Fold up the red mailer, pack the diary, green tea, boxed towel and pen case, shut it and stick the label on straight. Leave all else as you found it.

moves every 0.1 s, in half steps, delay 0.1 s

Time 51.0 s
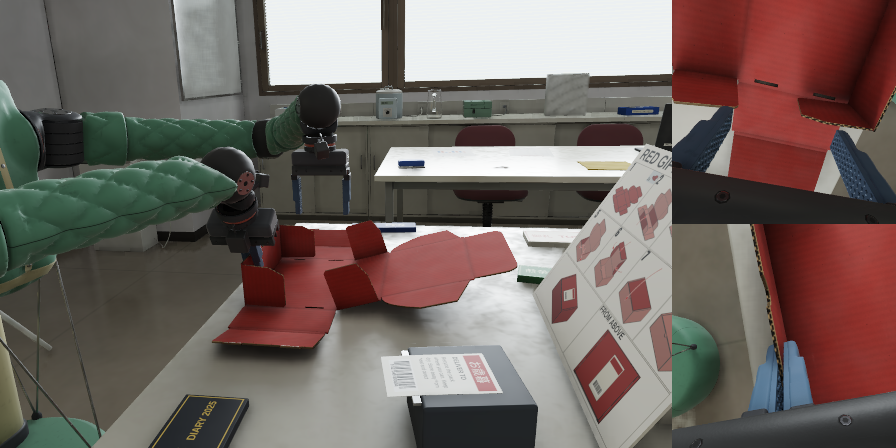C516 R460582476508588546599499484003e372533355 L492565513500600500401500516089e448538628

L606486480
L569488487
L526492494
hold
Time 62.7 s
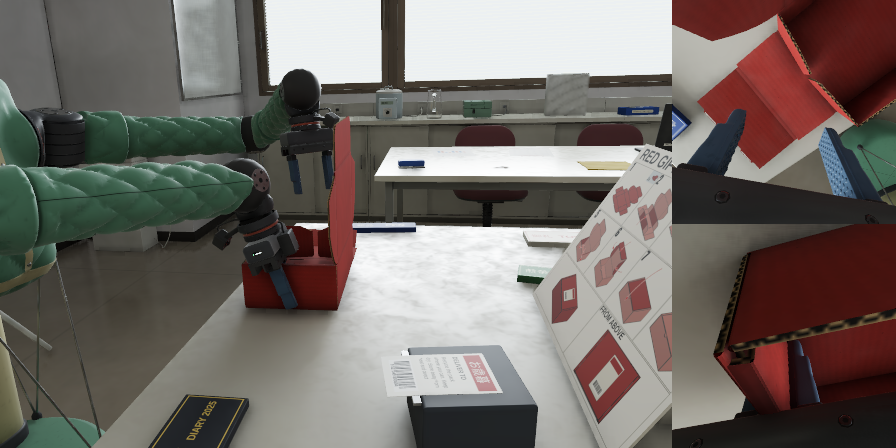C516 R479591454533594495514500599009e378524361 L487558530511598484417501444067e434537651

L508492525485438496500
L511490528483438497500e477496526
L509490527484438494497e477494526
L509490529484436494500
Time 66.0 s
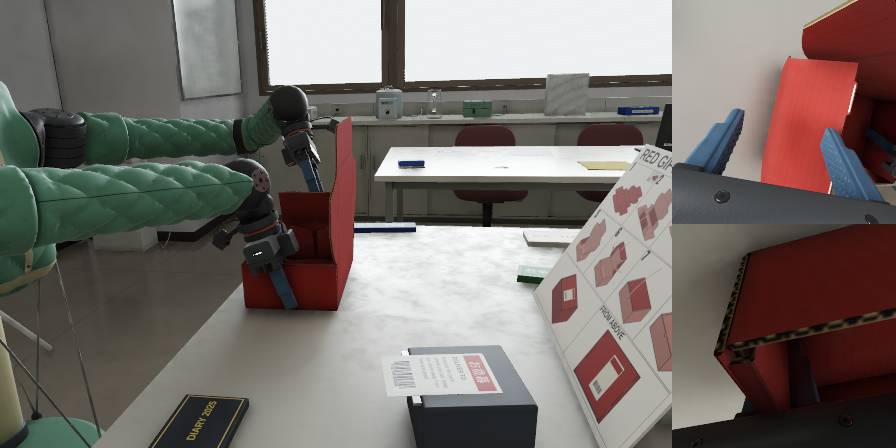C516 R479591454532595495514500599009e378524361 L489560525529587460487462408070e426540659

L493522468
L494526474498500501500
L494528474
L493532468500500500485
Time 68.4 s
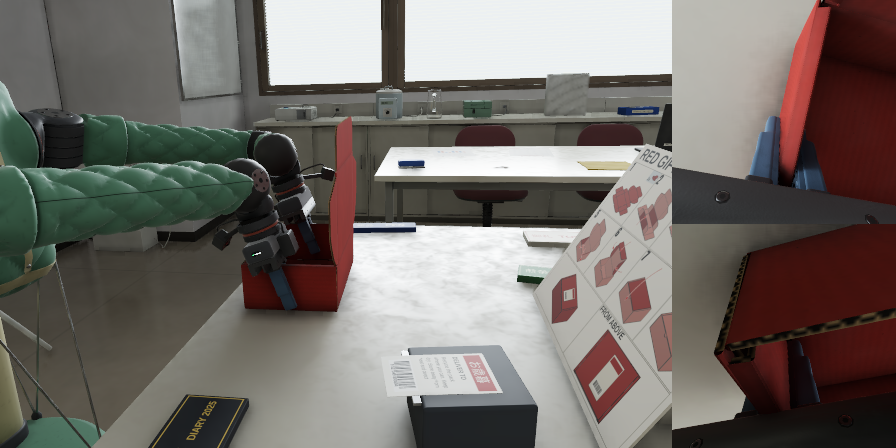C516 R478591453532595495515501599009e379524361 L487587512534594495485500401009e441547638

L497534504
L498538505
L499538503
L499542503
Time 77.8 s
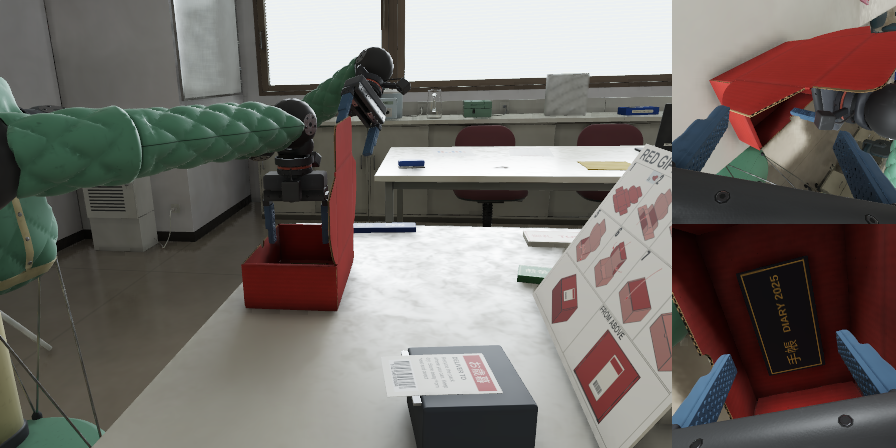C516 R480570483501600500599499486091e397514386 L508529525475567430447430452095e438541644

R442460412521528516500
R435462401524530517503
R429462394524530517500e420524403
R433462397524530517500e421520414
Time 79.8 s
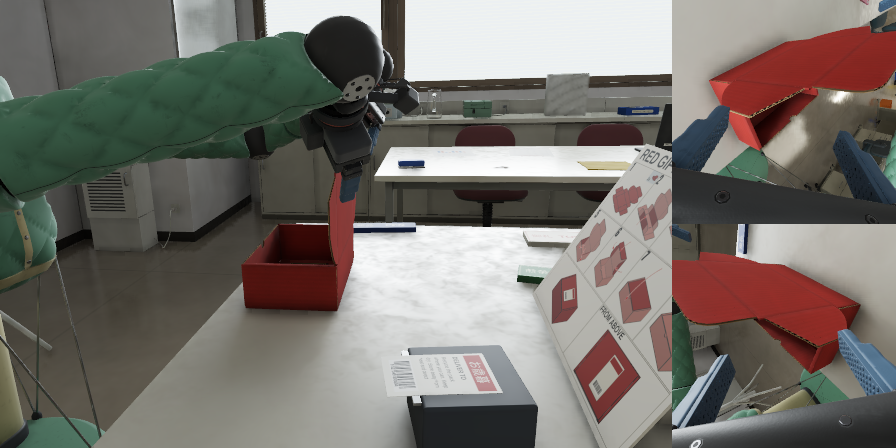C516 R497529436493566575535572440094e380519363 L508530525475567430447430452095e438541644

R498498501
hold
R496496502
hold
hold
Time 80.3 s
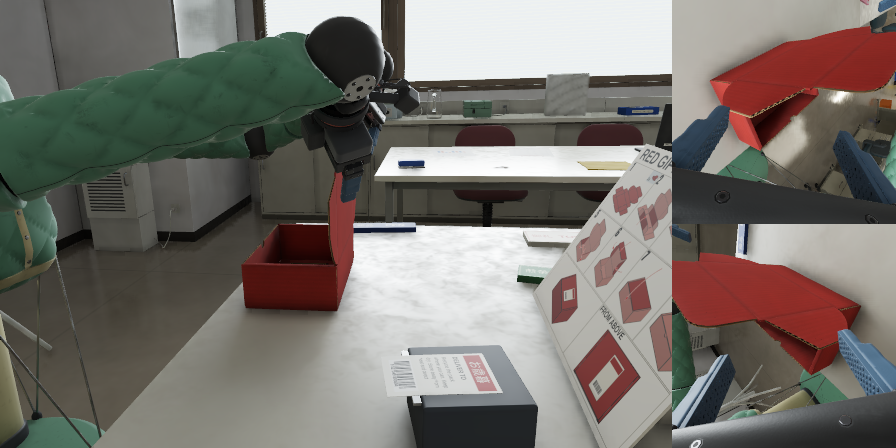C516 R498529437493566575535572440094e381519364 L509530525475567430447430452095e437541644

hold
R496498497
R494496496 B501501500
R491496495 B502503500
R488496494 B503504500
R486498494 B504505500
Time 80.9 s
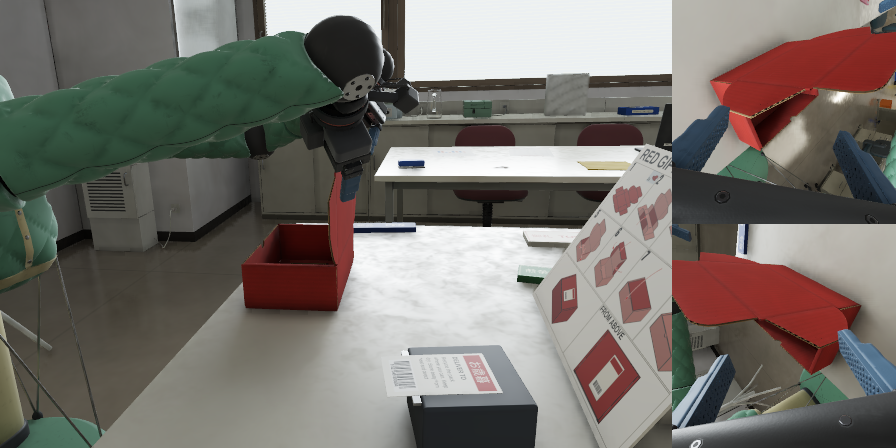C516 R498529436493566575535572440094e381519363 L509529525475567430447430452095e438541645

R482498491 B505506500
R481498489 B505508500
R479496488 B506509500
R475496490 B507510499
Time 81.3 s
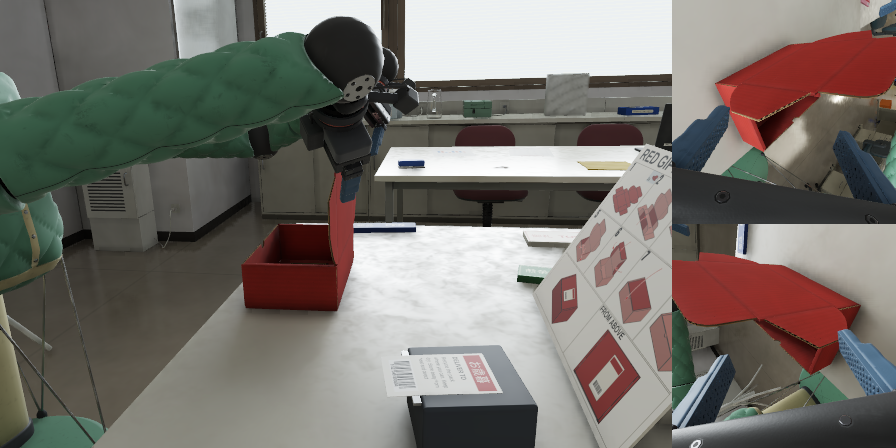C516 R498530436493566575535572440094e381520362 L512530527475567430447430452095e441541646

R473496486 B508510499
R472498483 B509511500
R470496483 B510512500
R470498483 B510513499
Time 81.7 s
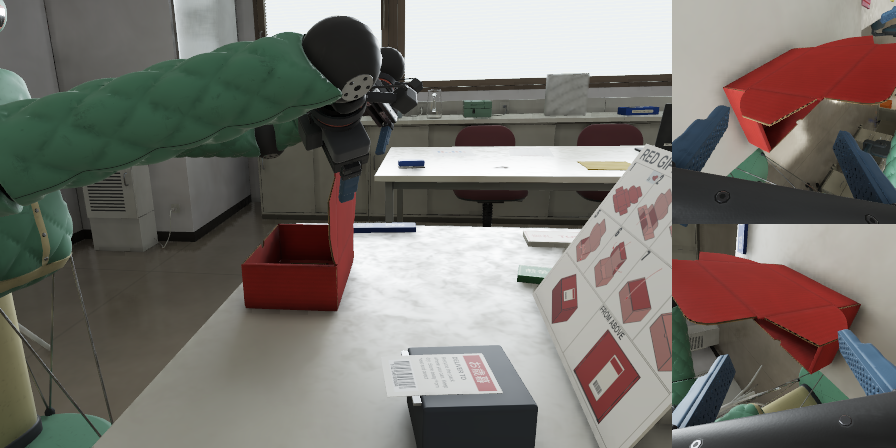C516 R497529436494566575535572440094e381520361 L516530529475567430447430452095e445541649

R470496483 B510514499
R468496484 B510514500
R467496482 B510514500
R467498482 B510514500
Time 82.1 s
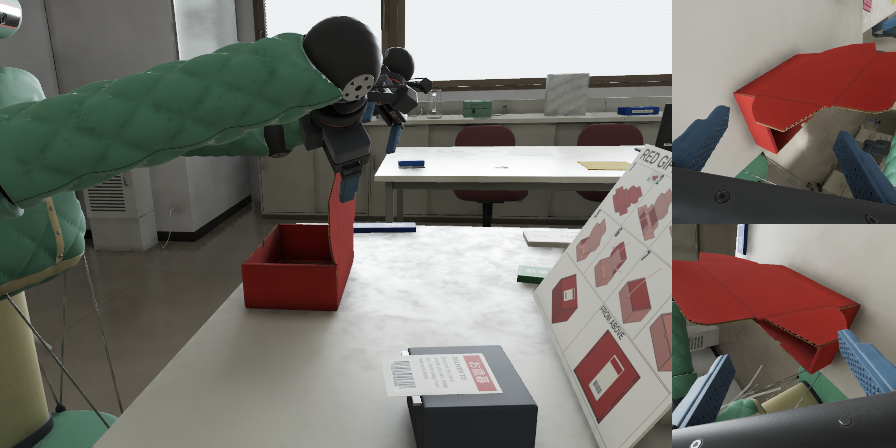C516 R497529436494566575535572440094e382521360 L522530532475567430447430453095e452541652

R466496481 B511514500
R467496482 B511513499
R470498483 B510513499
R469498482 B509513500
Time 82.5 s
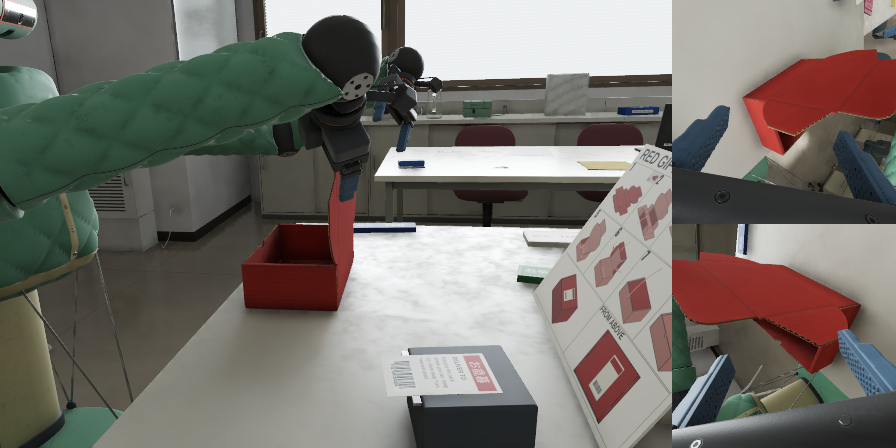C516 R497529436494566575535572440094e382522358 L528530535475567430447430453095e458541655

R471496485 B509512500
R471496485 B509512500
R473498486 B508511499
R476498487 B508510499
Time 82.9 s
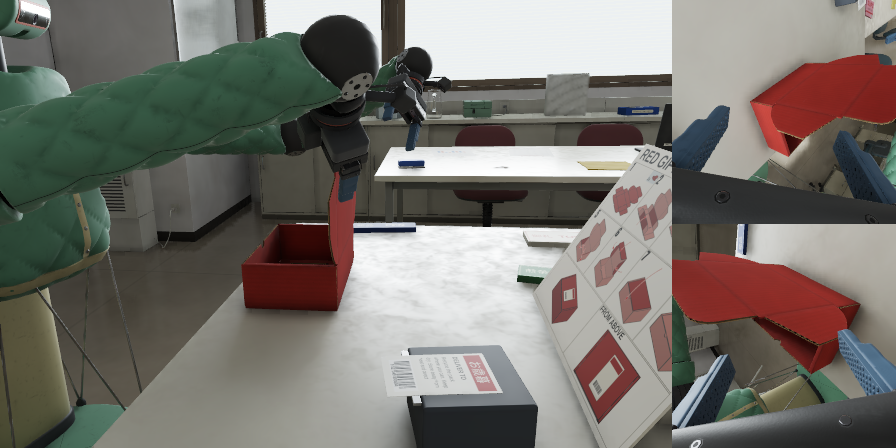C516 R497529436494566575535572440094e382523358 L533529538475567430447430453095e464541659

R478496486 B507509500
R481496489 B506508500
R483498493 B505506500
R486496494 B504505500
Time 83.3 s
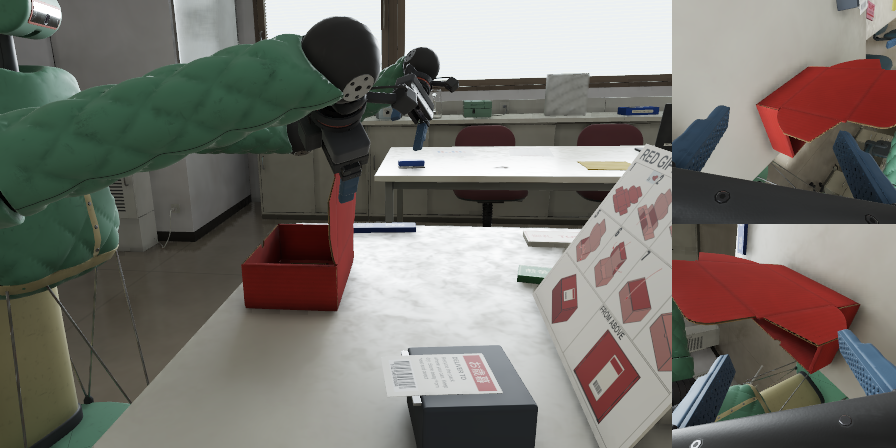C516 R497529436494566575535572440094e382523358 L538530541474567430447430453095e468541661

R488498494 B503504500
R491496495 B502503500
hold
hold
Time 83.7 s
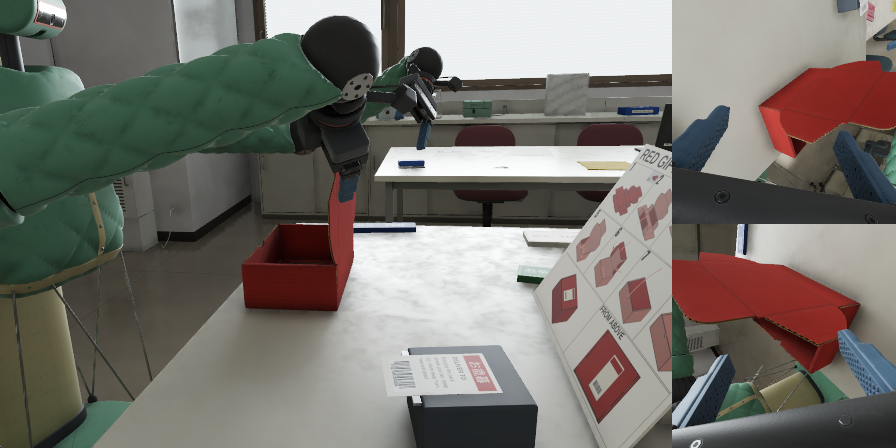C516 R497529436494566575535572440094e383524358 L540530542474567430447430453095e470541662

hold
L501500493502498499487
R500500500 L527524463510492493500
R503500501 L555548429520486486500
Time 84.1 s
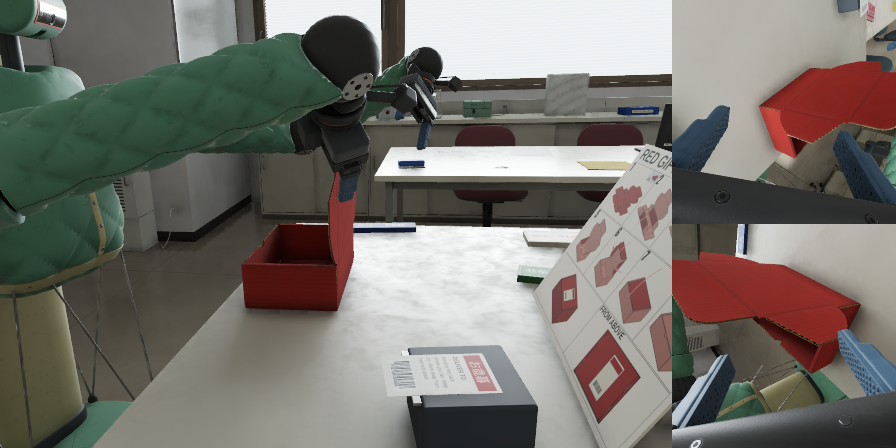C516 R497529436494566575535572440094e383524358 L541530542475567430447430452095e470541662

L569562407526484481500
L570564405527482478500e553494406
R497498499 L568560410525480479500
L567556413525480479500
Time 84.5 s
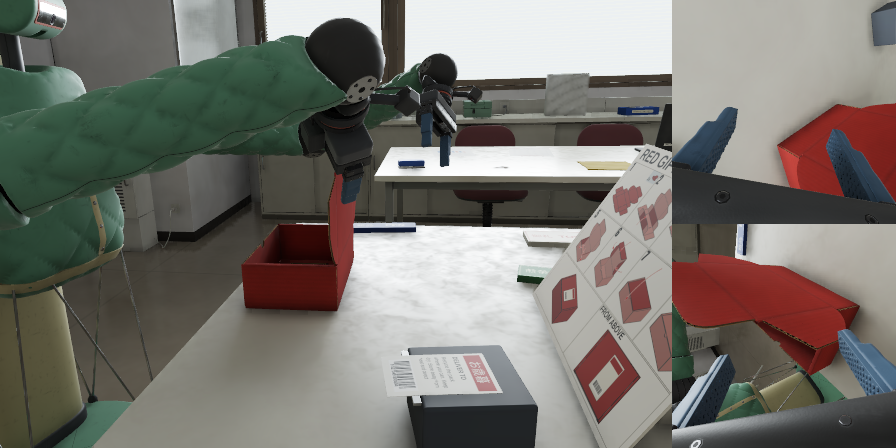C516 R498530436494566575535572440094e383524358 L554542525490579440446445436082e479540647

R496496502 L568558410527480478500
L570560406527480478500
L570560411525480479500e540492379
L570560411527480478500e537488369
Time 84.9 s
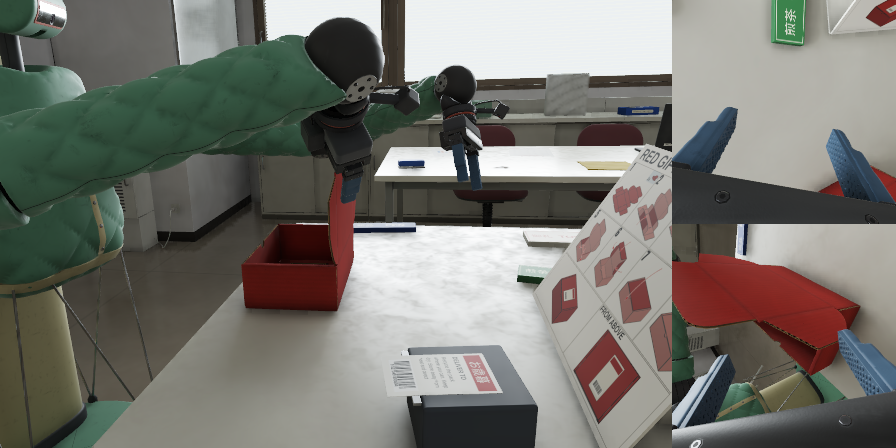C516 R498530436494566575535572440094e383524358 L569555507509589455449466421082e487539628

L569556412527480478500e532486363
L566556411527482478500
L563556423524482480500
L555560438519486484500
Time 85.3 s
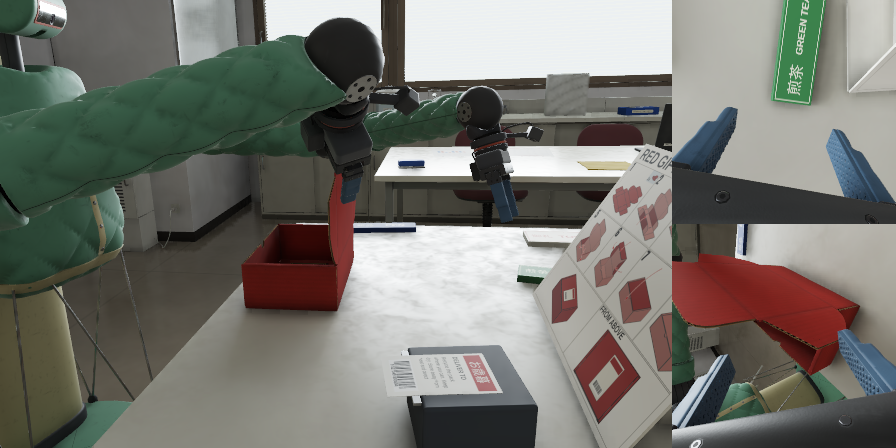C516 R498530436494566575535572440094e383523358 L584567489526593475457488410082e493535603

L547568455513490489500
L535568472
L519548489
L505518497
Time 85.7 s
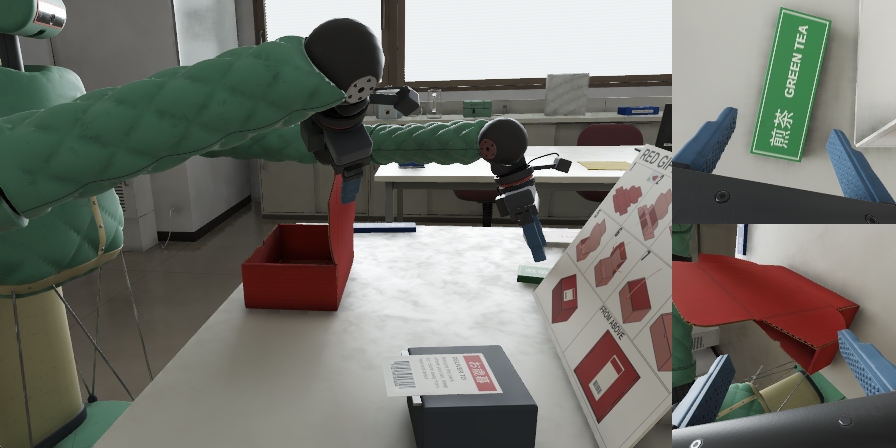C516 R498530436494566575535572440094e383523358 L593579479534593486463499407082e494538585

hold
hold
hold
hold
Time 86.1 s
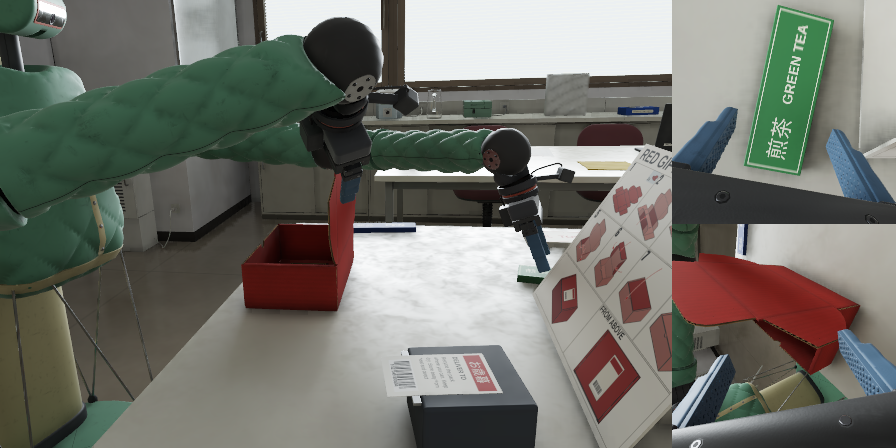C516 R498530436494566575535572440094e383523358 L595584478535593486463500407082e494540584

L499498503
R499496503 L500498504
R499496503
hold
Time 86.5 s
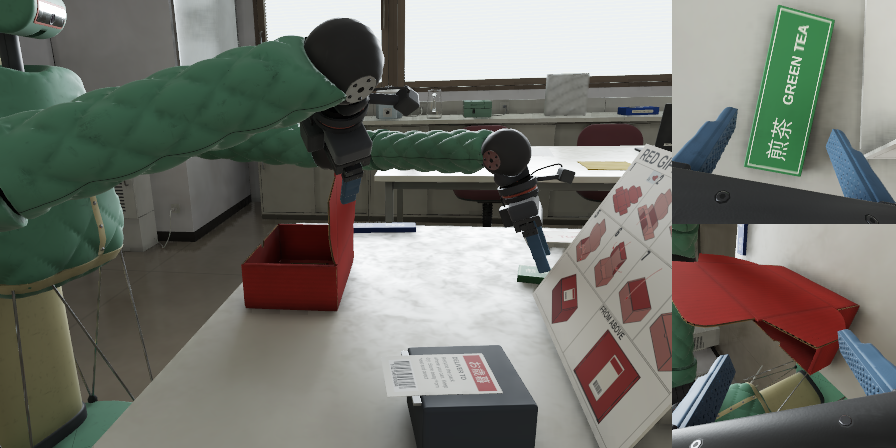C516 R498530436494566575535572440094e383523358 L595584478535593486463500407082e494540584

hold
Re519514511 L502510499
L507522497
L509532496
L510524497499500498462
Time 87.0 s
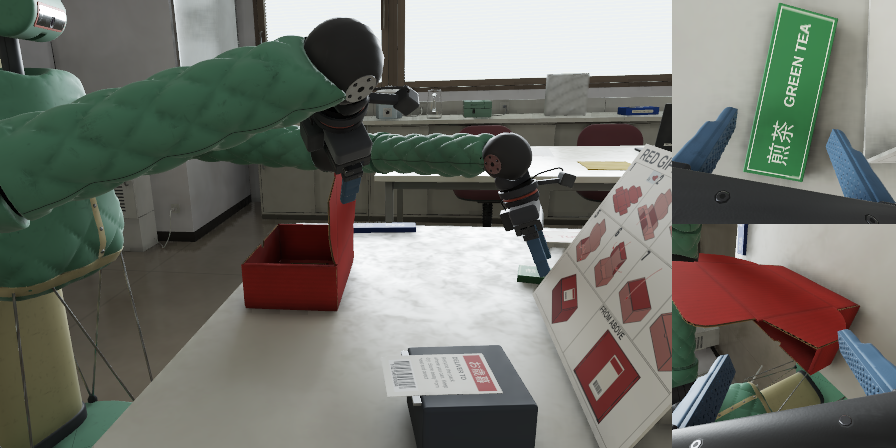C516 R498530436494566575535572440094e384525358 L596587478534593486463500407082e494542583

L504516498
hold
hold
hold
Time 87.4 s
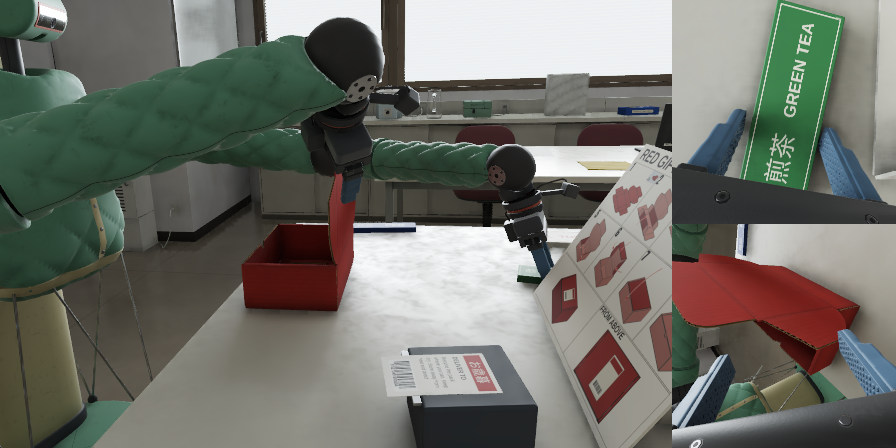C516 R498530436494566575535572440094e384524358 L597591477535593486463500407058e494544581

hold
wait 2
L489454510
L476412520500502500500
L453396540500510500500e503468552
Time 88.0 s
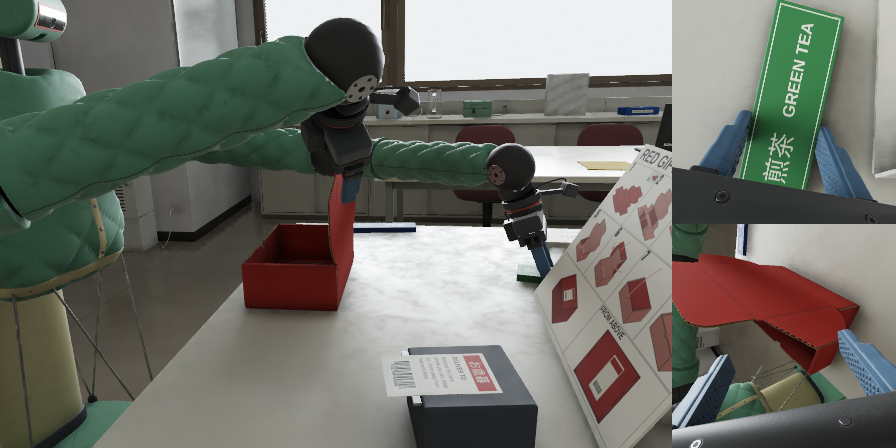C516 R498530436494566575535572440094e384524358 L597589478535593486463500407057e494543582

L429414561500520500500e500476584
L416424574499524503500
L409428579499524503500
L406430581501524502500
